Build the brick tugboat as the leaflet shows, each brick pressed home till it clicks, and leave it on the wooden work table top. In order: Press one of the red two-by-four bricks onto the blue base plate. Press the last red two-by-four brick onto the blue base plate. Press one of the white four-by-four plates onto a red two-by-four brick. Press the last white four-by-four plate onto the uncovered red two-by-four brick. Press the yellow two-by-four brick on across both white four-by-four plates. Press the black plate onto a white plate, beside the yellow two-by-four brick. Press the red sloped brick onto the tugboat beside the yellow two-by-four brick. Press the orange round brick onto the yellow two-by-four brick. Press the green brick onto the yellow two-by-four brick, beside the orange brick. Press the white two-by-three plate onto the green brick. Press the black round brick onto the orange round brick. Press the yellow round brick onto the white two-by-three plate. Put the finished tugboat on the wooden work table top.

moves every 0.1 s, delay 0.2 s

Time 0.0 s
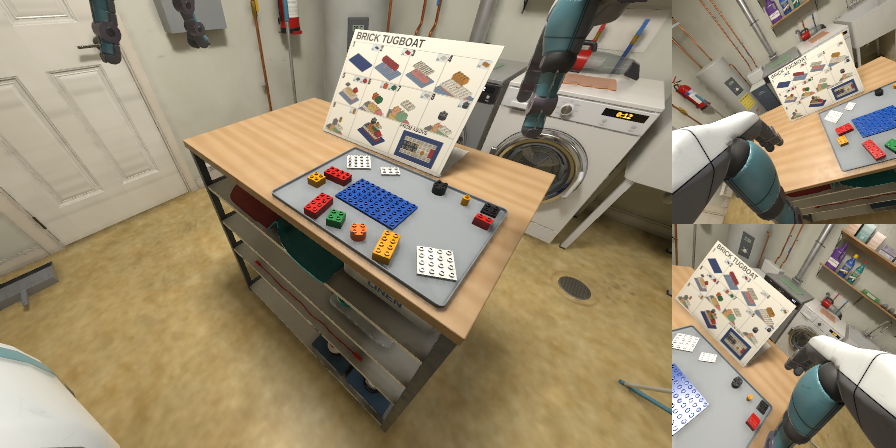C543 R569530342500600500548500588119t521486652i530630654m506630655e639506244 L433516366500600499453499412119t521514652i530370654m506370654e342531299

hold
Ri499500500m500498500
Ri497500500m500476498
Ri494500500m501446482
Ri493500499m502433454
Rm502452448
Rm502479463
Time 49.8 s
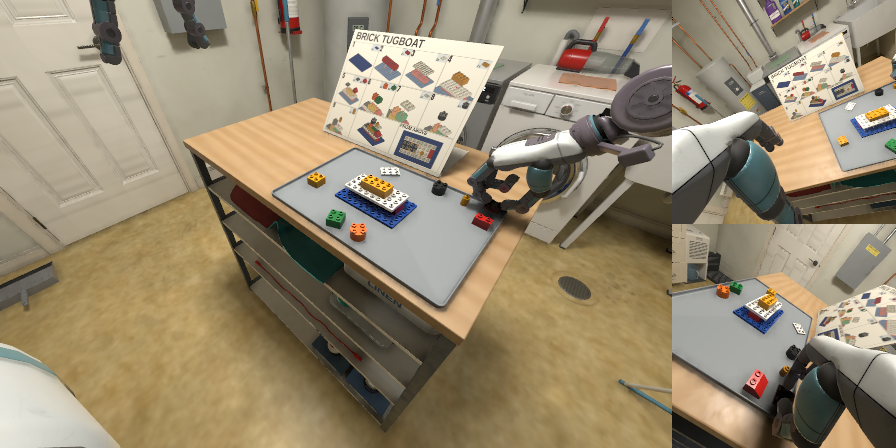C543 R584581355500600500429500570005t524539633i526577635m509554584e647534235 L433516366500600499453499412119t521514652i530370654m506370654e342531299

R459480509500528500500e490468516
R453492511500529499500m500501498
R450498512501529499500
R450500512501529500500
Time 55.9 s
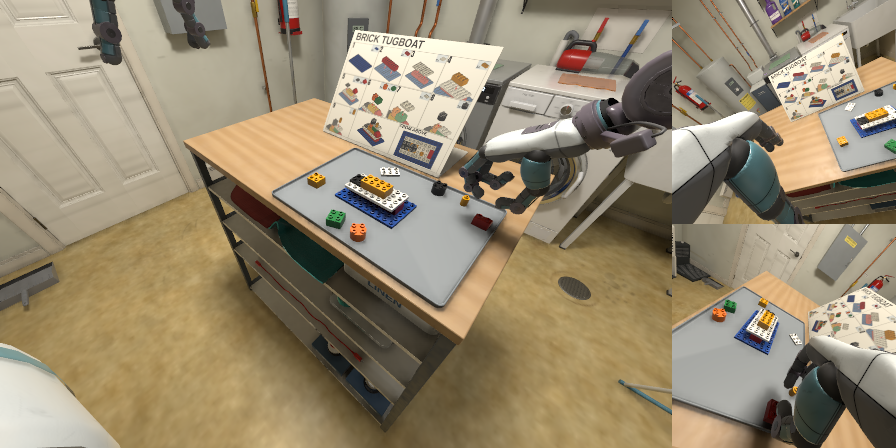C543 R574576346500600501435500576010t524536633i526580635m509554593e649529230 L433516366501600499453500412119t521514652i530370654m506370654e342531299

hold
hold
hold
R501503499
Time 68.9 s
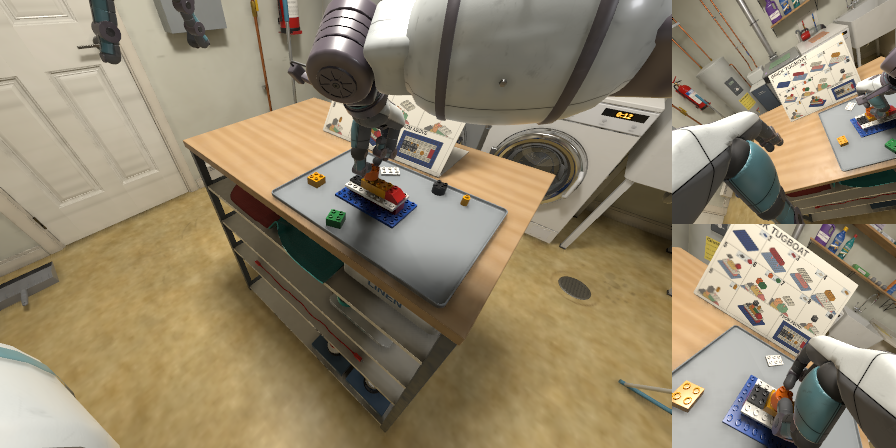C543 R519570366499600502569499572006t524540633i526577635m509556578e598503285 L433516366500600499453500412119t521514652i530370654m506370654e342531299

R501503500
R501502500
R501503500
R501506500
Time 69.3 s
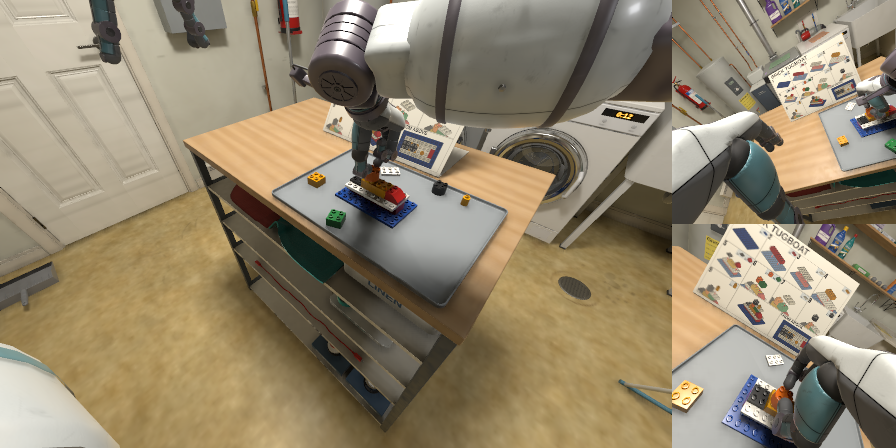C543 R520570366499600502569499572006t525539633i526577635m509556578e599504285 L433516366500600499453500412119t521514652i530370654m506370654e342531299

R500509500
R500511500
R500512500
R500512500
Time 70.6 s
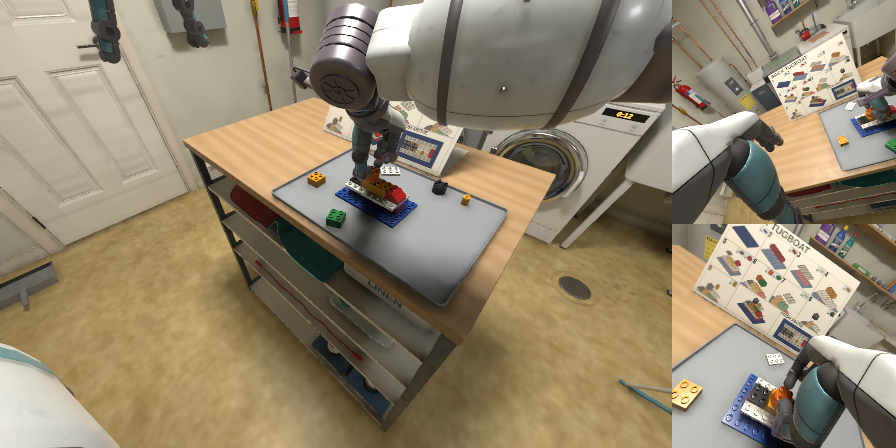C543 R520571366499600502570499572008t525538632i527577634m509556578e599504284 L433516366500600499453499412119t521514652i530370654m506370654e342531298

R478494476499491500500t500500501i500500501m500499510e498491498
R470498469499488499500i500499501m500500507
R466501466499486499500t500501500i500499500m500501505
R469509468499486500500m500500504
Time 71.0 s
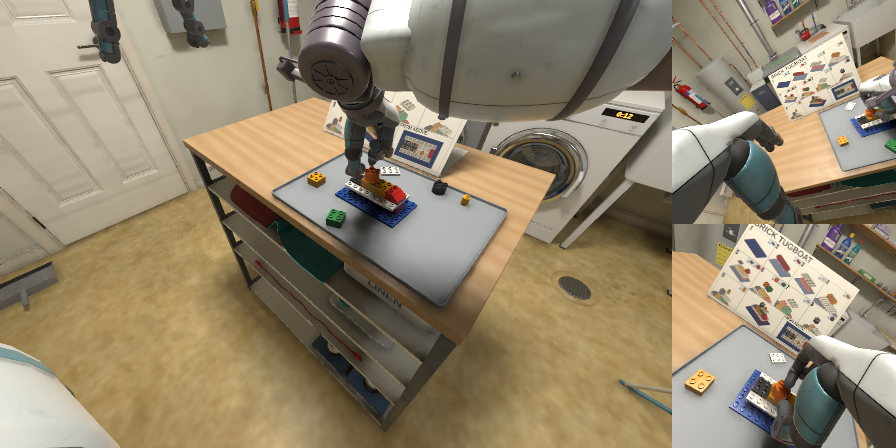C543 R513567359500600501562499578010t524536633i526580635m509554588e598500284 L433516366500600499453499412119t521514652i530370654m506370654e342531299

R476516475499487501500e499504502
R487524486499489501500e501509502
R495527495499491500500
R500525500499493500500
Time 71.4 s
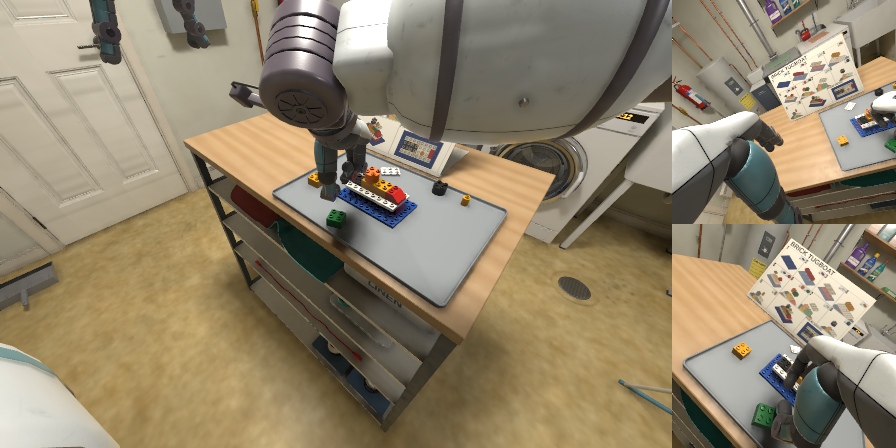C543 R501572347500600501545499589009t524537633i526579635m509554592e598502285 L433516366500600499453500412119t521514652i530370654m506370654e342531299

R501518501499495501500
R500510500
R500503499500500500500
hold
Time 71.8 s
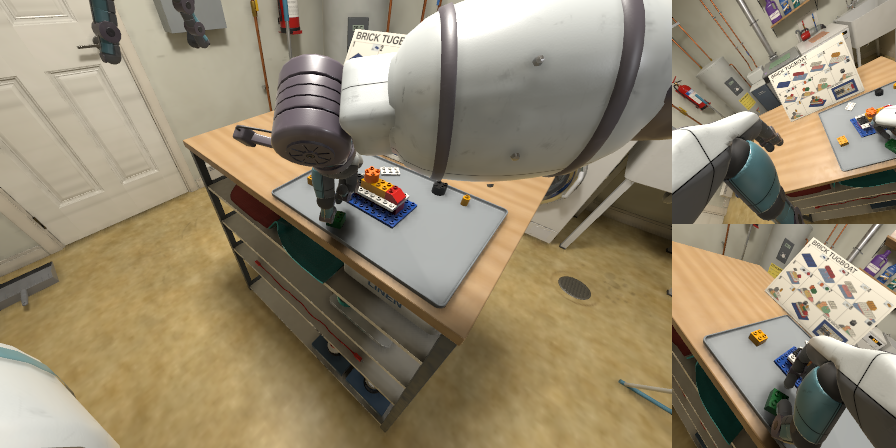C543 R501581346500600500536500593009t524537633i526579635m509554593e599508285 L433516366500600499453499412119t521514652i530370654m506370654e342531298

hold
R500502501
R500505501
R500506500
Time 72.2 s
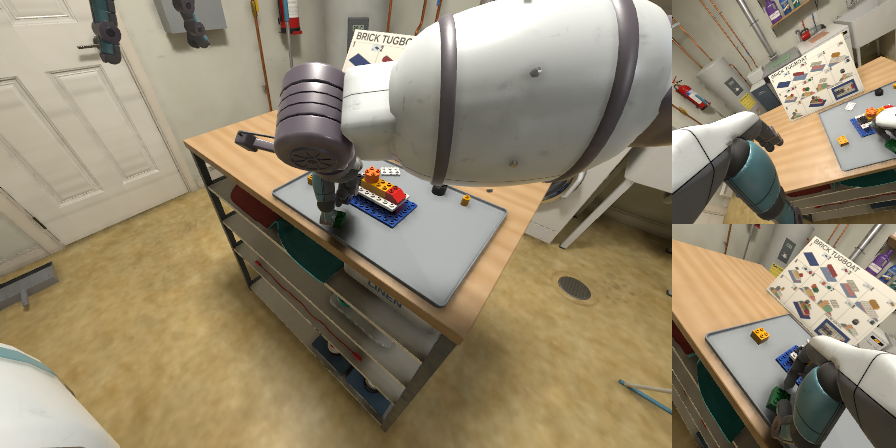C543 R501581346500600500537500593009t524537633i526579635m509554593e599508285 L433516366500600499453500412119t521514652i530370654m506370654e342531299

R500506500
R500505500
R500504500
hold
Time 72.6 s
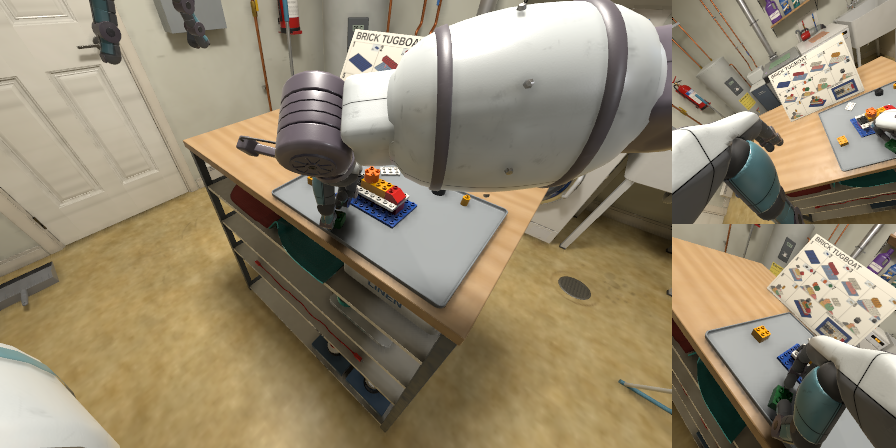C543 R500584346500600500537500593009t524537633i526579635m509554593e599510286 L433516366500600499453499412119t521514652i530370654m506370654e342531299

hold
Rt500501500i500499501
Rt500504500i501496501
hold
Rt500504500i500498500
Rt500500499
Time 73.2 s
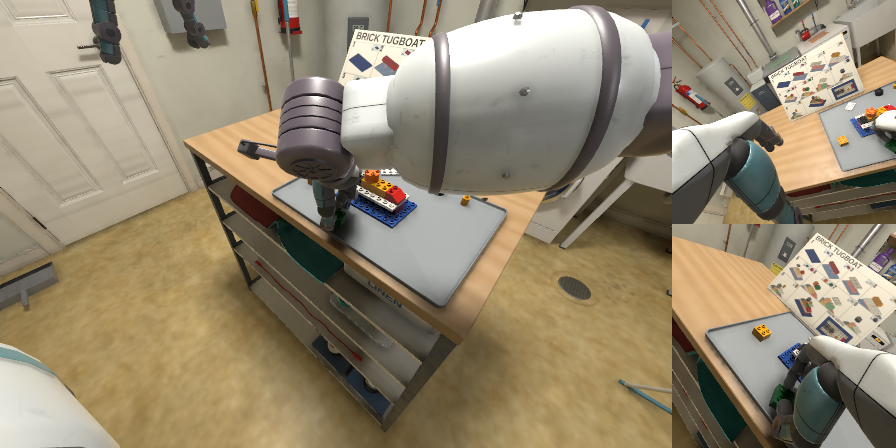C543 R501584346500600500537500593006t524539633i527577636m509554593e599510286 L433516366500600499453500412119t521514652i530370654m506370654e342531299

Rt500503498i500495498m500500498
Rt500506496i501492496m500499496
Rt501507496
R500500499t501508497i502491497m500500496
R500493499m500500496
R500484500500502500500m500500496e500487497
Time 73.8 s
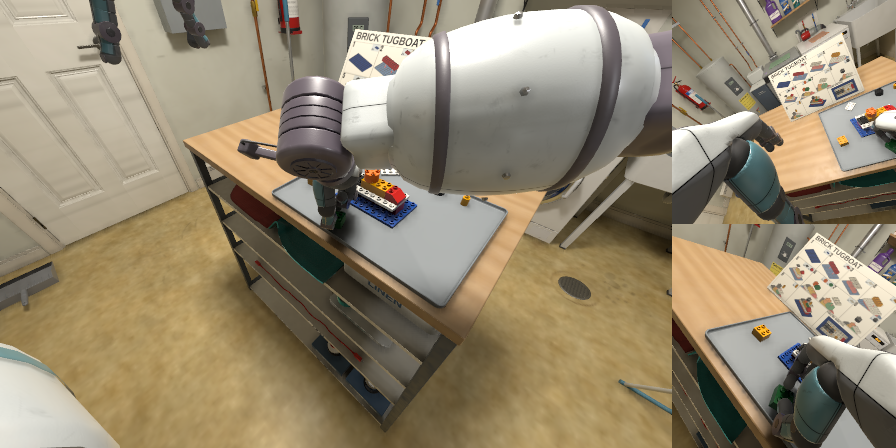C543 R501584346500600500537500593006t524539633i526577635m509554589e599510286 L433516366500600499453499412119t521514652i530370654m506370654e342531299

R501472501500505500500m500500496e495480497
R503463502500509500500e493478497
R513459508500512500500i501492495m500500496e498480494
R524462515500514500500e503481491
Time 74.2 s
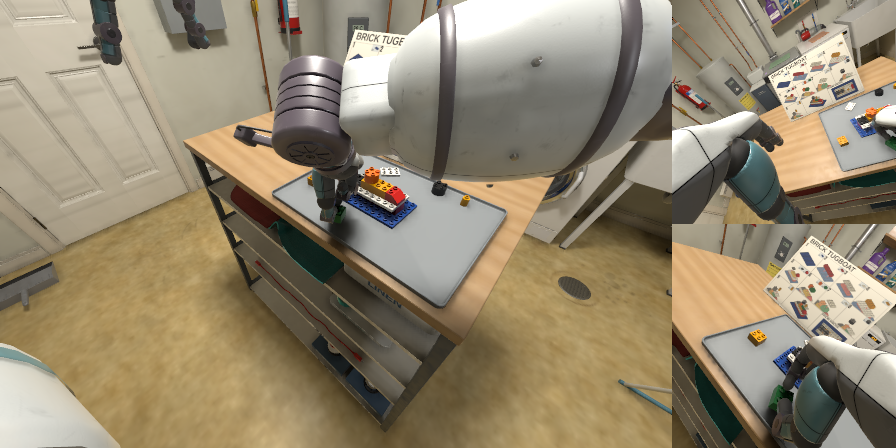C543 R501576346500600500542500591006t524539633i527576636m509554584e598503285 L433516366500600499453499412119t521514652i530370654m506370654e342531299

R535475521500514500500m500501497e507489491
R540488524500513499500e510496492
R537499522500511499500e510502494
R531502519500509499500t501509496m500501499e508504496
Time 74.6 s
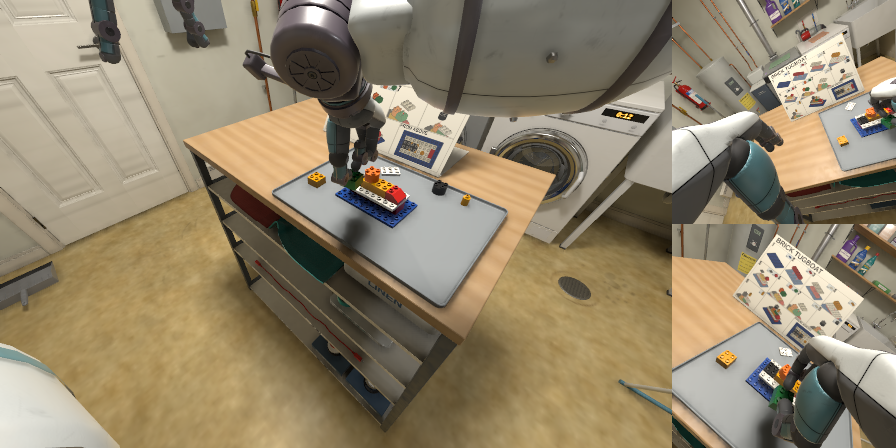C543 R510562352499600500557500582006t524539634i526576635m509554580e600498282 L433516366500600499453500412119t521514652i530370654m506370654e342531299

R522505513500507500500e505504498
R514505508501504500500
R507504504501502499500
hold
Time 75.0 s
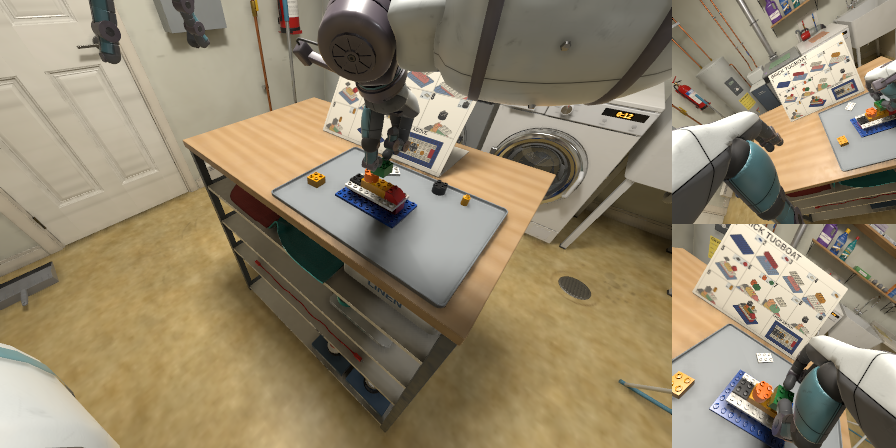C543 R524563360499600499569501573007t524539634i526576635m509556579e604500279 L433516366500600499453500412119t521514652i530370654m506370654e342531298

hold
hold
R500505499
R500510499500500501500
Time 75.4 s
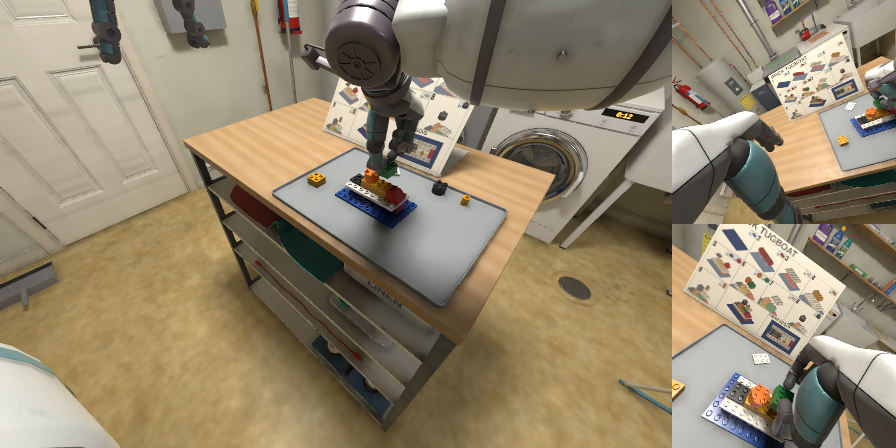C543 R526564361500600500569500572007t524539634i526576635m509556579e604500279 L433516366500600499453499412119t521514652i530370654m506370654e342531299

R500512499501500502500
R500511500
R500508500
R499505501
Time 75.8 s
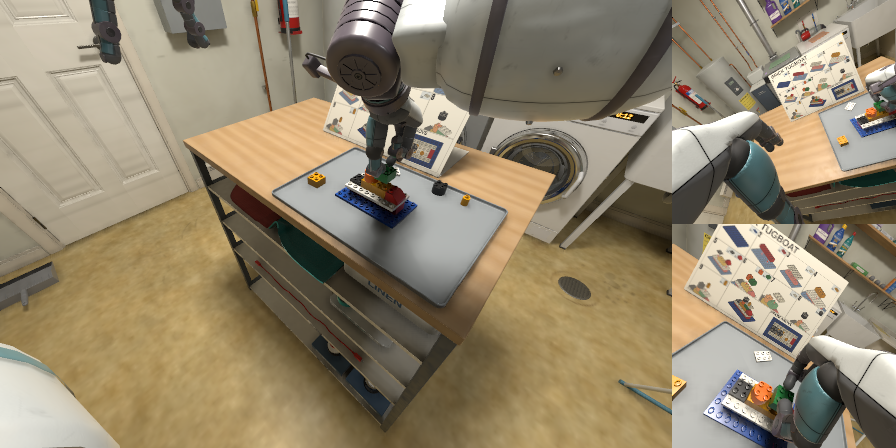C543 R525568361499600501569500572007t524539634i526576635m509556579e605503280 L433516366500600499453499412119t521514652i530370654m506370654e342531299

R500503501
R501502501
R501502501
R501503501
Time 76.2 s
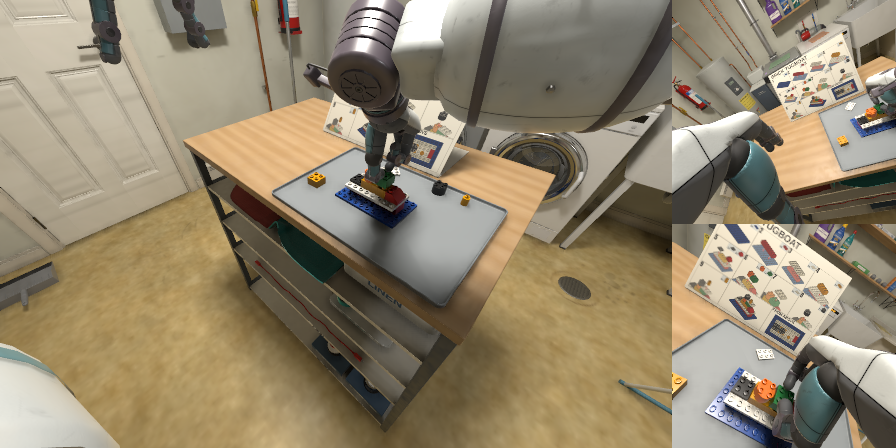C543 R525570361499600501569500572007t524539634i526576635m509556579e605504280 L433516366500600499453500412119t521514652i530370654m506370654e342531299

hold
R500503500
R500506500
R500509500e499501501
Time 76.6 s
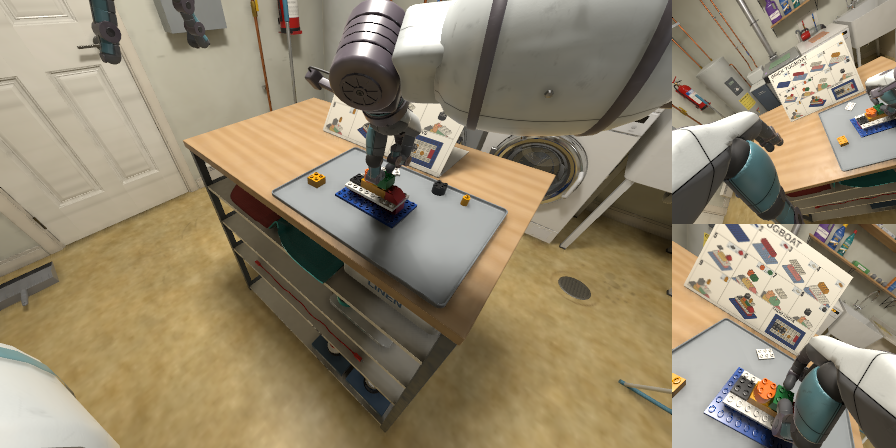C543 R526570361499600501569500572007t524539633i526576635m509556579e605504280 L433516366500600499453500412119t521514652i530370654m506370654e342531299

R500511500
R500512500
hold
R500511501
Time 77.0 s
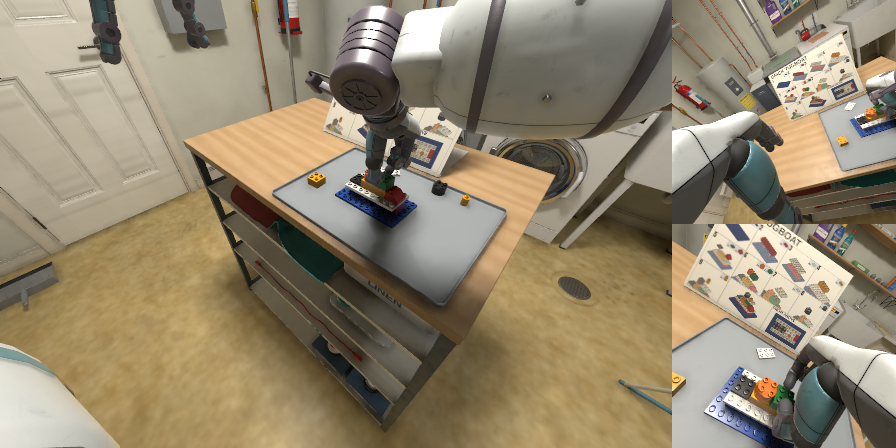C543 R526572361499600502570500572007t524538633i527576634m509556579e605505281 L433516366500600499453500412119t521514652i530370654m506370654e342531299

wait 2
R500505501t501504499i501496499
R500500501t500500501i500499500
R500499500t500499500i500501500
R500498501
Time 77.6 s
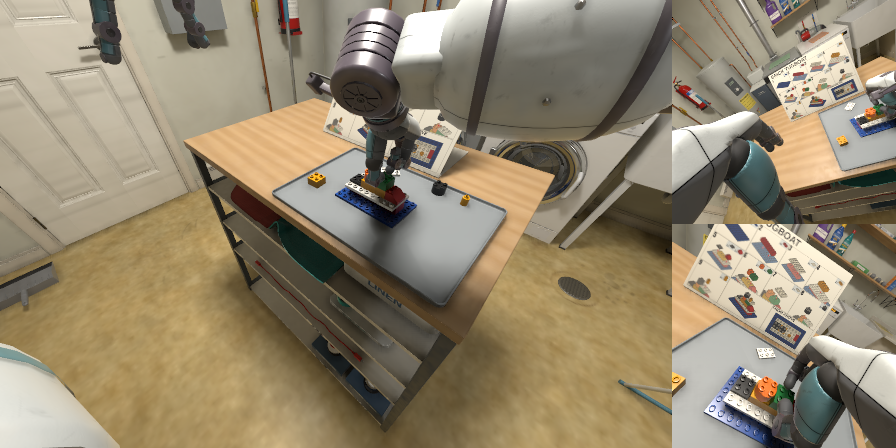C543 R526572361498600502570500572007t524538633i527576634m509556579e605505281 L433516366500600499453500412119t521514652i530370654m506370654e342531299

R500491502500498500500t500498500i500502500
R501484506500496500500t500498500i499503500m500500501
R505485518500491500500m500499505e502493496
R508490531500486500500t500501500i500500501m500498508e503498497
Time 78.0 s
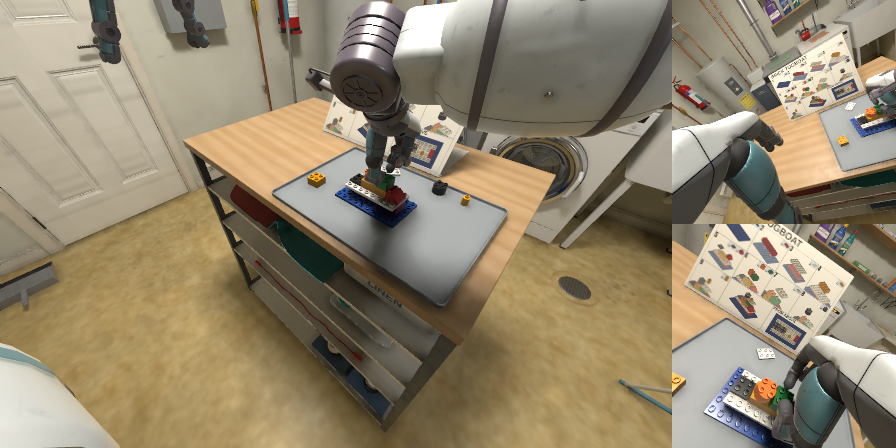C543 R526569362499600501568500573009t524537633i527578634m509556579e606503280 L433516366500600499453499412119t521514652i530370654m506370654e342531299

R510496540500483500500m500498509e503506500
R511500543500481500500i500500501m500500507e503512502
R511501544500480500500m500501505e501514504
R510504542501481500500m500501504e501515504
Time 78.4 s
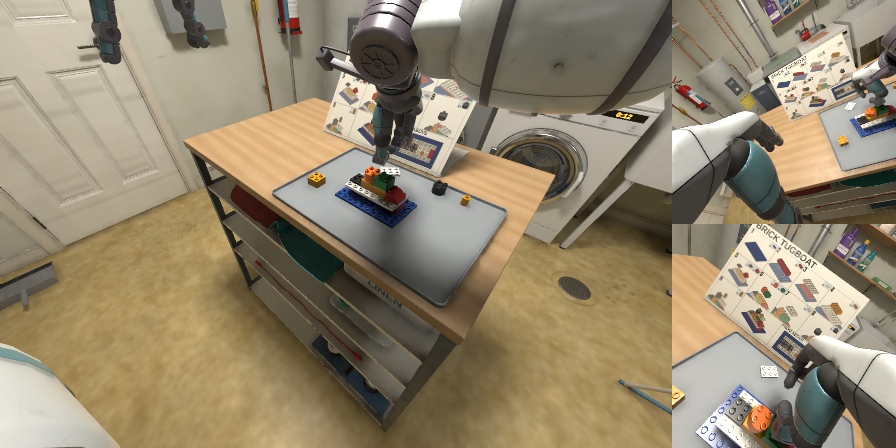C543 R529566376499600500551501586008t524537633i526579635m509553588e606505280 L433516366500600499453500412119t521514652i530370654m506370654e342531299

R508515535501481500500
R506527525501481500500
R504535513501482500500
R502534505502485501500e511523497
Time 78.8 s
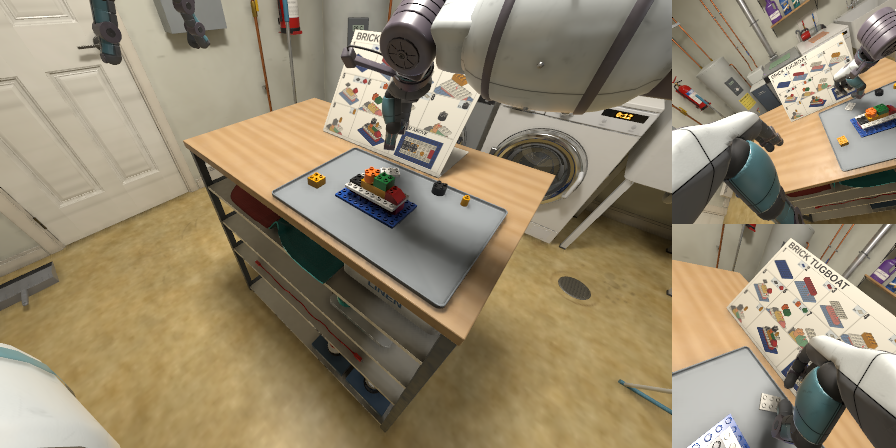C543 R533570392500600498524501597009t524537633i526579635m509554593e607513282 L433516366500600499453500412119t521514652i530370654m506370654e342531299

R500529500501489501500
R499520499501493500500
R499510499
R500504499500499500500
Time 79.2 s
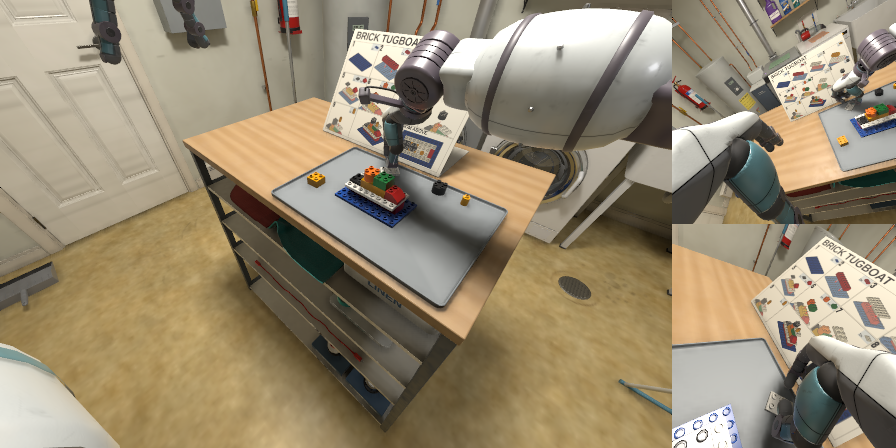C543 R534582394500600499505501600009t524537633i526579635m509554593e609521281 L433516366500600499453499412119t521514652i530370654m506370654e342531299

hold
hold
R501503500
R501506499
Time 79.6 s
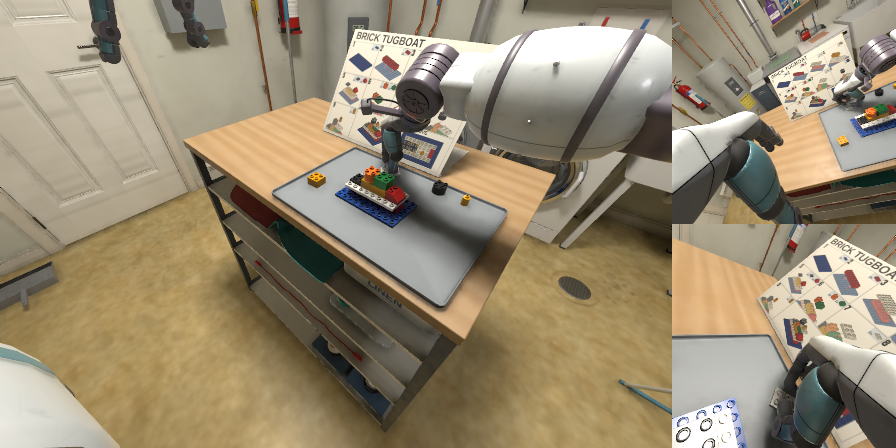C543 R534584394500600500503500600009t524537633i526579635m509554593e610521281 L433516366500600499453500412119t521514652i530370654m506370654e342531299

R500507499
R500505499
R500505500
R500504500
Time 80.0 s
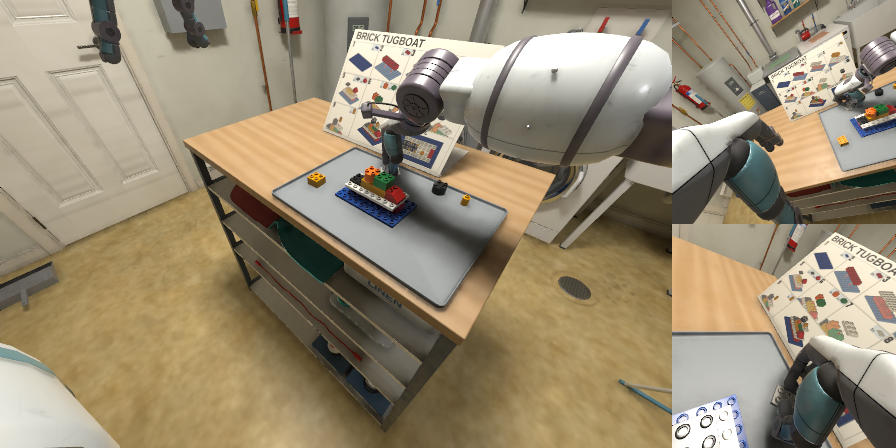C543 R534586393500600500503500600009t524537633i526579635m509554593e610523281 L433516366500600499453499412119t521514652i530370654m506370654e342531299

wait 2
Rt500501500i500499500
Rt500504500i500495500
hold
Ri500501500
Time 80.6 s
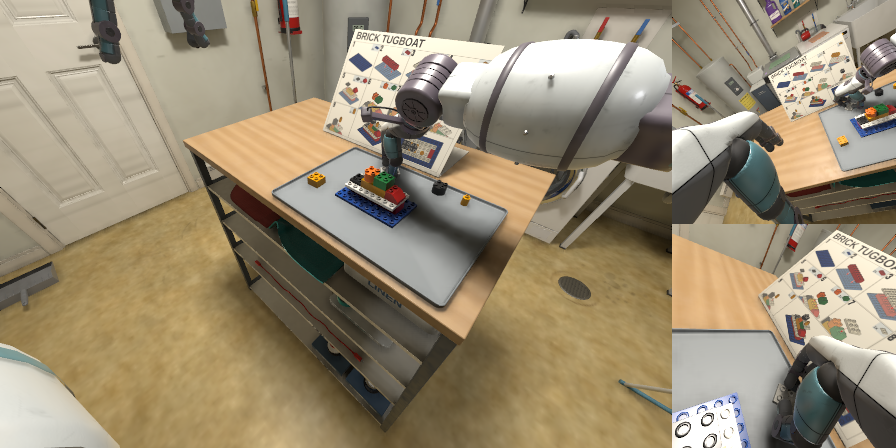C543 R534587393500600500503500600008t524538633i526579635m509554593e610523281 L433516366500600499453500412119t521514652i530370654m506370654e342531299

Rt500500499i500499499
Rt501503498i501495498m500500497
Rt501505497i501492497m500499496
Rt501507497i501492497
R500499500500501500500t501508497m500500496
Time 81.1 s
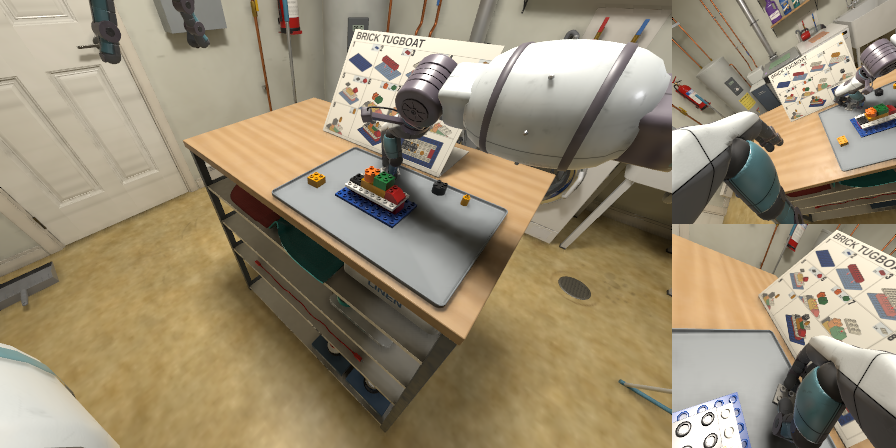C543 R534587393500600500503500600006t524539633i526577635m509555591e610523281 L433516366500600499453499412119t521514652i530370654m506370654e342531299

R500493500m500500496
R500484500500503500500m500500496
R500472499500508500500m500500496e495482501
R499464497500514500500e492473501
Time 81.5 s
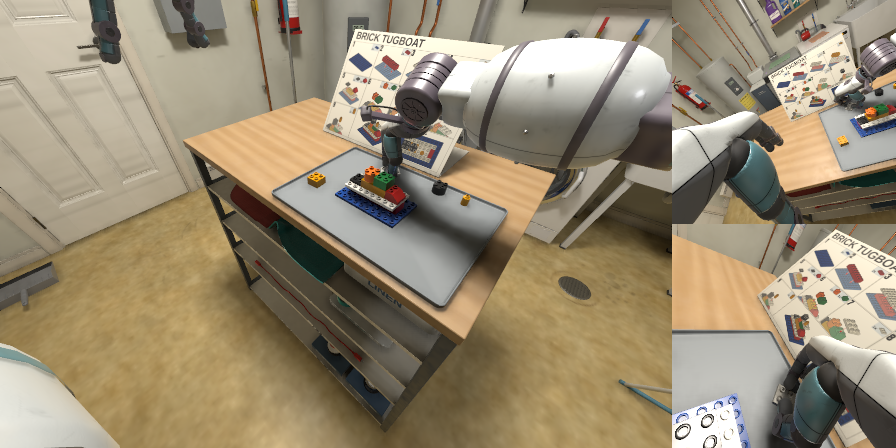C543 R534585393500600500504500600005t524539633i526577635m509554586e610522281 L433516366500600499453499412119t521514652i530370654m506370654e342531299

R497461490500518500500m500500496e491469500
R495465481500519500500
R492474472500519499500m500501497
R490486463499518499500e497480496
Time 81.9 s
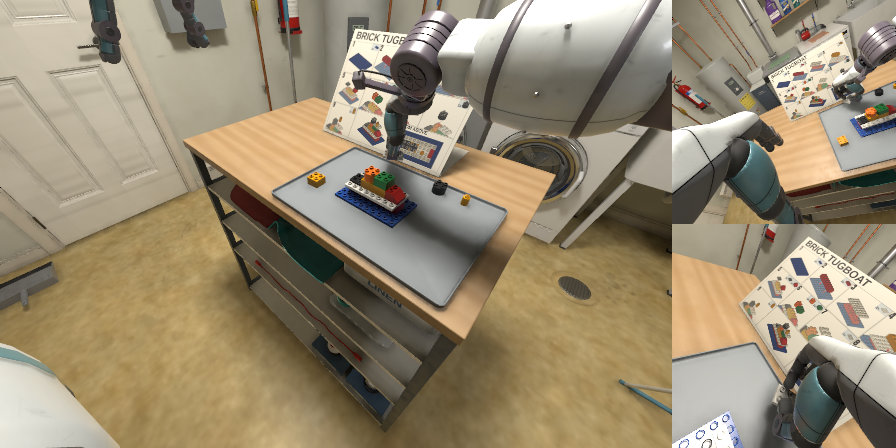C543 R534573391499600500522500597006t524539633i526577635m509554582e608514281 L433516366500600499453499412119t521514652i530370654m506370654e342531299

R489493460499518499500e496482497
R489498459499519499500e495486499
R490500462499517499500e494490501
R491502466499515500500e494491501
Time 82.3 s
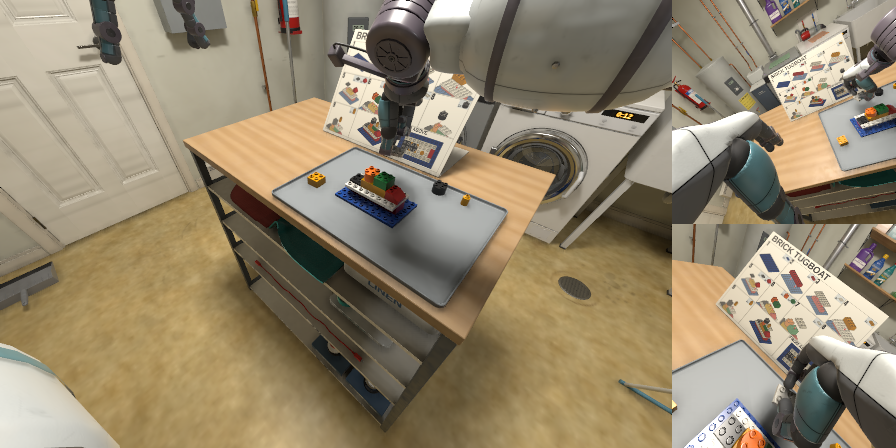C543 R530564377500600501548500588006t524539633i526577635m509555580e607504279 L433516366500600499453499412119t521514652i530370654m506370654e342531299

R493506475499511500500
R496507484499507499500
R498506492
R499502497498501500500
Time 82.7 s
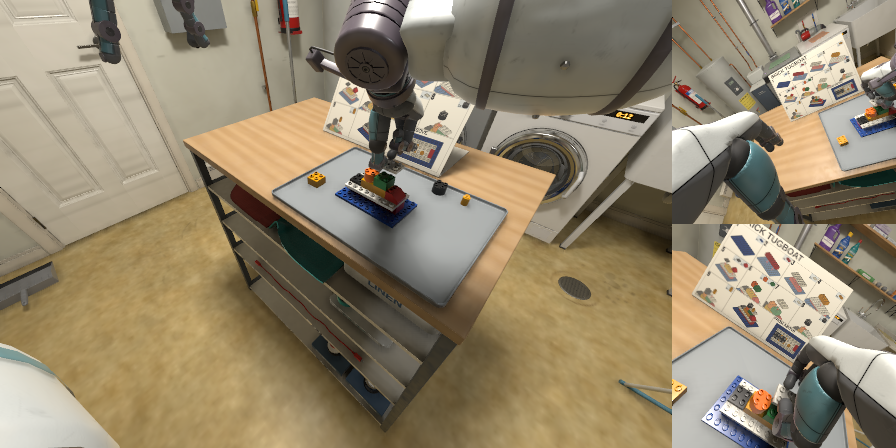C543 R526565363499600502566499575006t524539633i526577635m509555580e605501279 L433516366500600499453499412119t521514652i530370654m506370654e342531299

hold
hold
R499502501501501500500
R498503501
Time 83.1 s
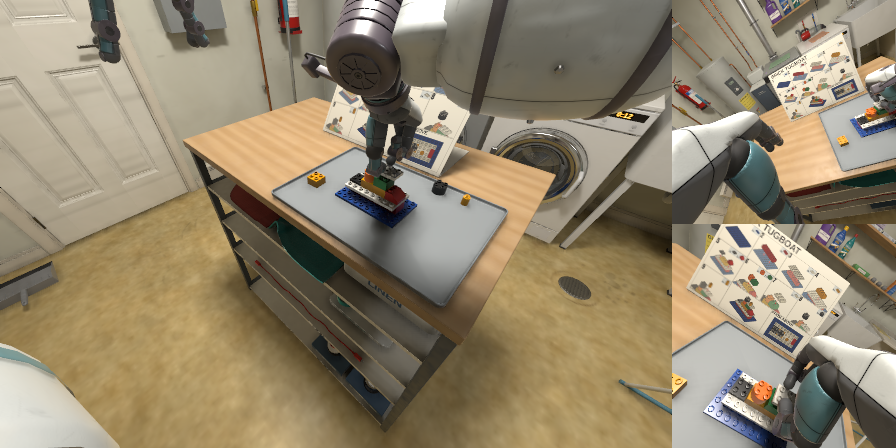C543 R525566360500600500568500573006t524539633i526577635m509555580e604501280 L433516366500600499453499412119t521514652i530370654m506370654e342531299

R499503500
R500503500
R501503500
R501503500
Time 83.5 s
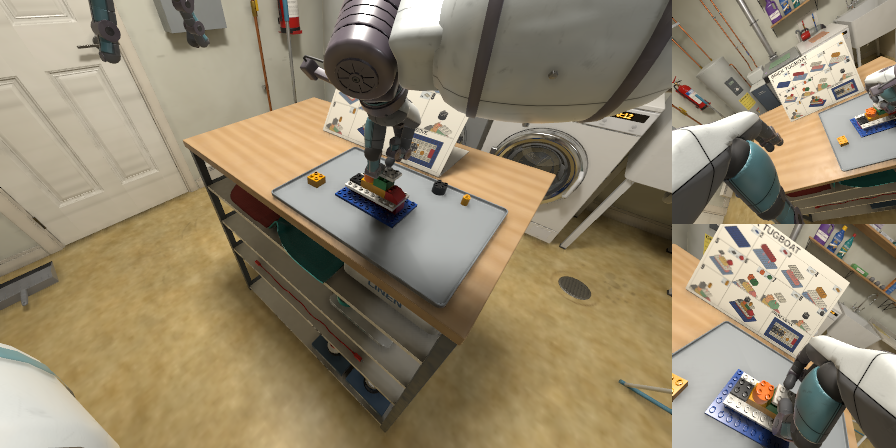C543 R525567361500600501569500572006t524539633i526577635m509555580e604502280 L433516366500600499453499412119t521514652i530370654m506370654e342531298

R502502500
R502502500
R501502500
R500503500
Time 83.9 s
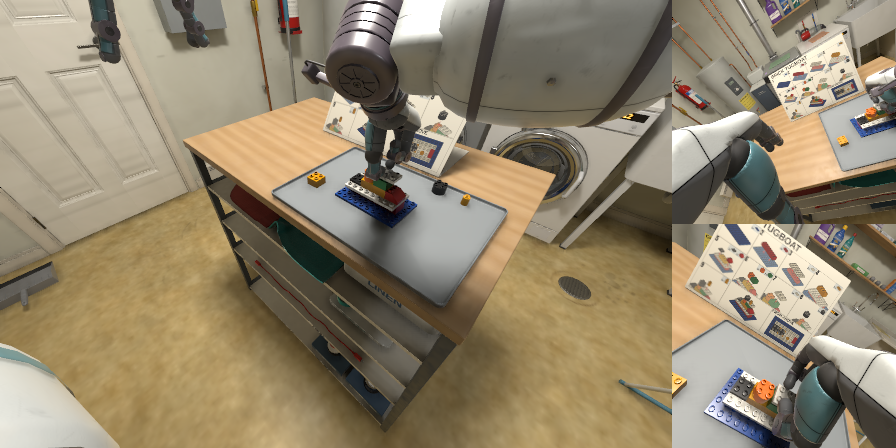C543 R525568361500600501569500572006t524539633i526577635m509555580e604502280 L433516366500600499453499412119t521514652i530370654m506370654e342531299

R500506500
R500509500
R500510500
R500512500
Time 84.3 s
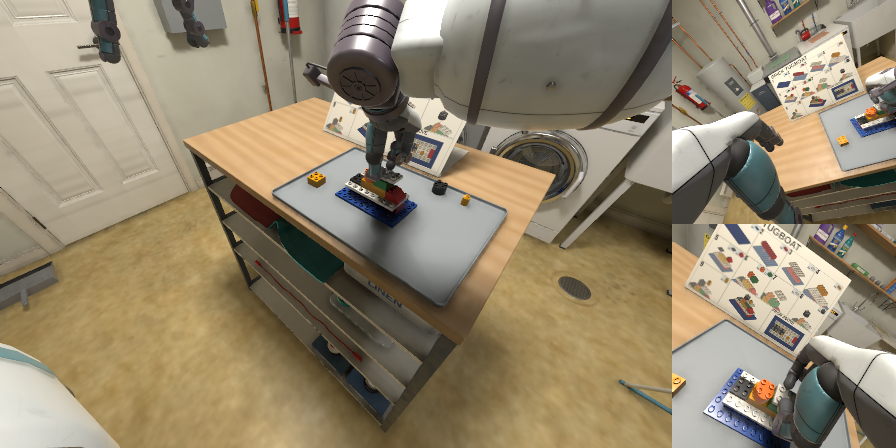C543 R526569361500600501569499572006t524539633i526577635m509555580e605503280 L433516366500600499453500412119t521514652i530370654m506370654e342531299

R500512500
hold
R500511501
hold
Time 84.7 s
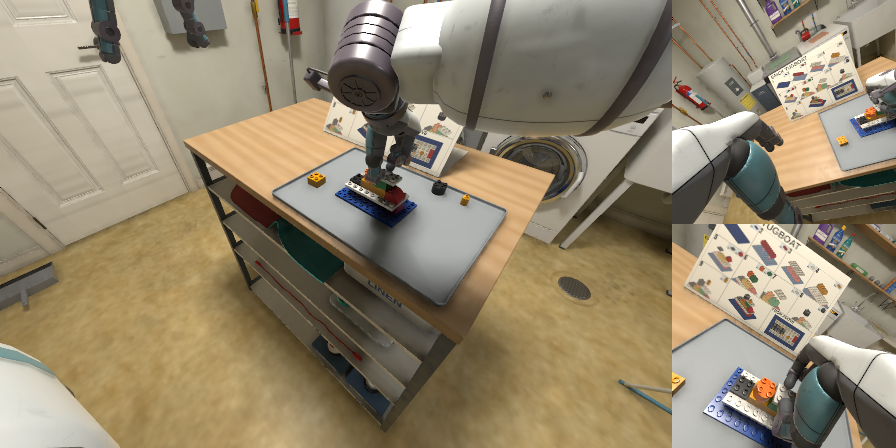C543 R526570361500600502569499572007t524539632i527577634m509555580e605504281 L433516366500600499453500412119t521514652i530370654m506370654e342531299

R500510501t500506499i501494499m500501499
R500505500t500502500i500498500m500500499
R500500500t500499500i500501500m500499500e498496500
R500499500m500499501e498493499
R500498500t500499500i500502500e499495499
R501491500t500498500e499496499
R506486502t500497501i500503501m500500505
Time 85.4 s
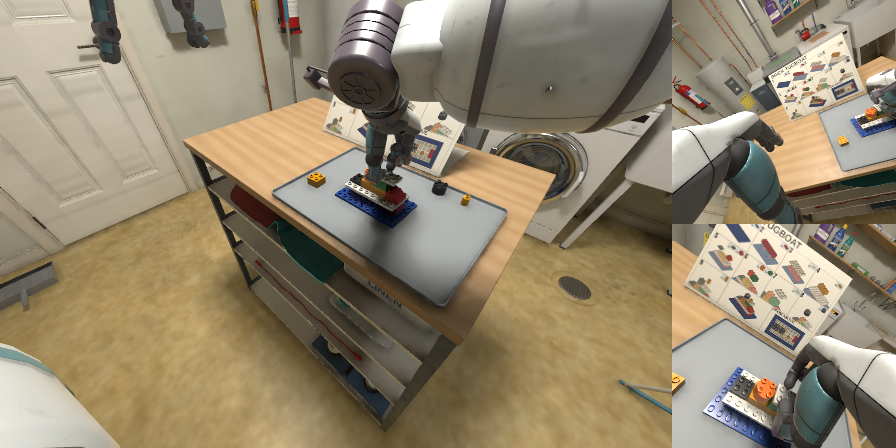C543 R526570361500600501569500572007t524538632i527578634m509555579e605502280 L433516366500600499453499412119t521514652i530370654m506370654e342531298

R518489506i499503501m500500507
R531494510t500501501i500500501m500500512
R541498513t500503500i500498500m500500508
R546500515t500501500i500499500m500500506e522504483
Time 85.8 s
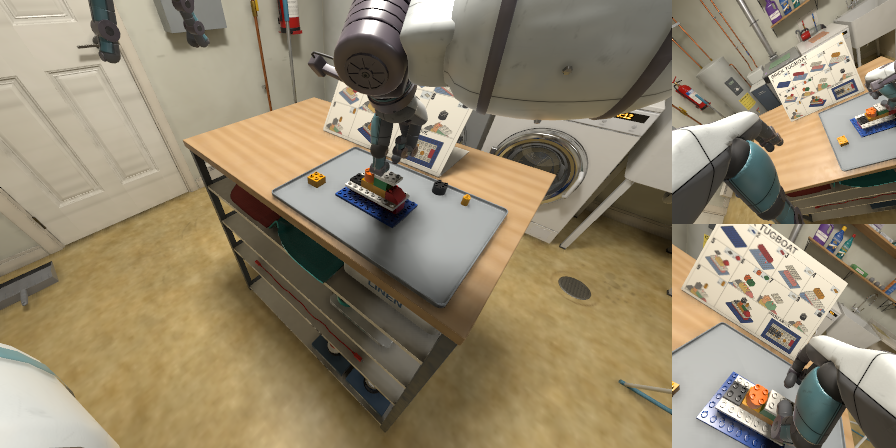C543 R531565363500600501569499572011t524535633i526581635m509554585e609502277 L433516366501600499453500412119t521514652i530370654m506370654e342531299

R549501516500501500500t500501499i500499500m500500502e520502483
R547501516t500499500
R538511513
R528521509t500500501
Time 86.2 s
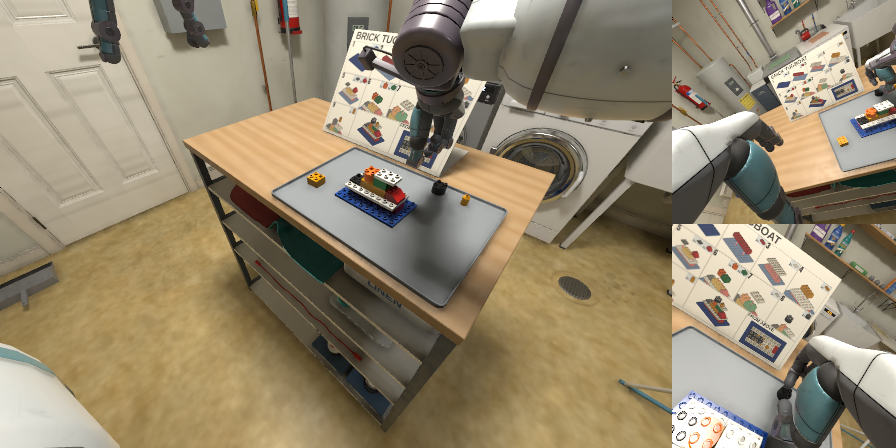C543 R551565369500600500570500572008t524538633i526579635m509554593e618504270 L433516366501600499453500412119t521514652i530370654m506370654e342531299

R515528505
R505529501e503512501
R499524500
R498517500
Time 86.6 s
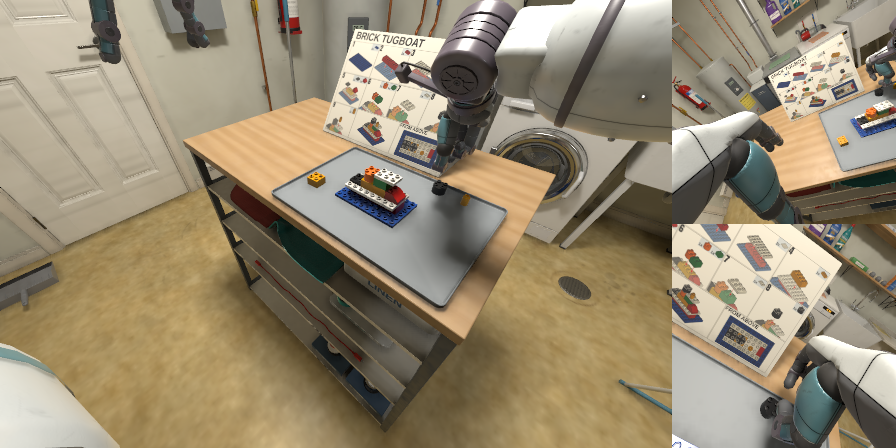C543 R561575372500600500570500572008t524537634i526579635m509554593e621510268 L433516366500600499453500412119t521514652i530370654m506370654e342531299

R499510500
hold
hold
hold
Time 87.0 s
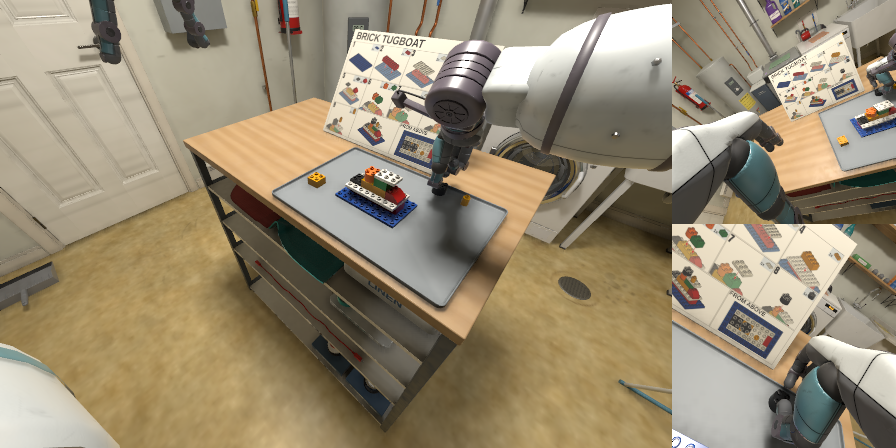C543 R561581373500600500570500572008t524537634i526579635m509554593e621513269 L433516366500600499453499412119t521514652i530370654m506370654e342531299

R500502500
R500505500
R501507499
R500506499
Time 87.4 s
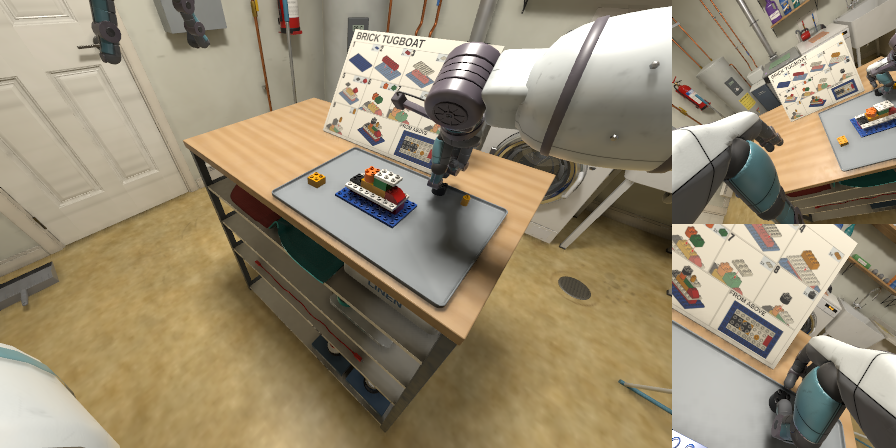C543 R561582373500600501570500572008t524537634i526579635m509554593e621513269 L433516366500600499453500412119t521514652i530370654m506370654e342531299

R500505500
R500504500
R500502500
hold
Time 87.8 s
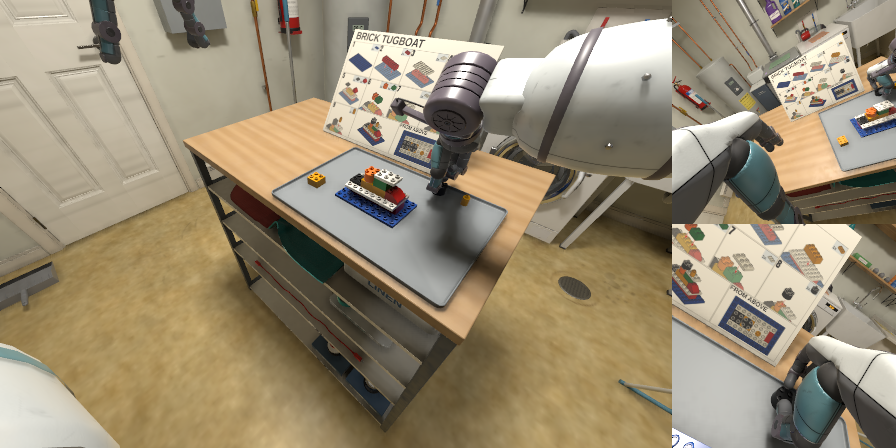C543 R561584372500600500570500572008t524537634i526579635m509554593e622514269 L433516366500600499453500412119t521514652i530370654m506370654e342531299

Ri500501501
hold
Rt500502500i500499501
Rt499505499i500495500
hold
Rt500504500i500500499
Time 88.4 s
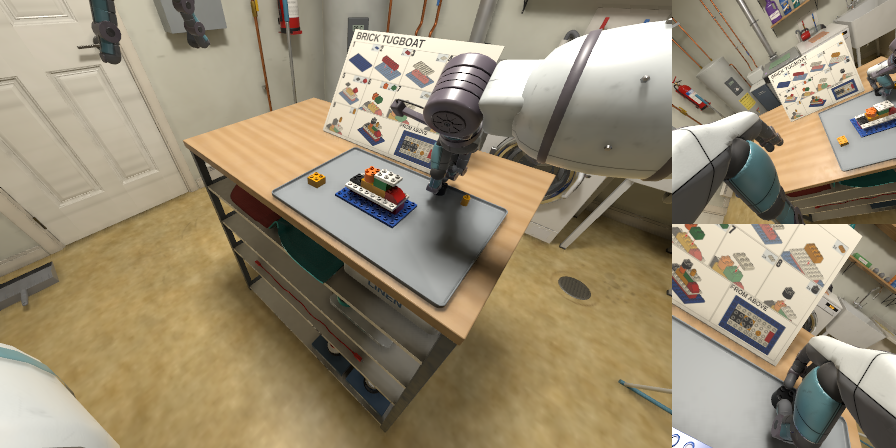C543 R561584372500600501570500572007t524538634i526578635m509554593e622515269 L433516366500600499453500412119t521514652i530370654m506370654e342531299

Rt501502499i501497499m500500499
Rt501505497i501494497m500500496
R500500500t501507496i501491496
R500494500m500500496
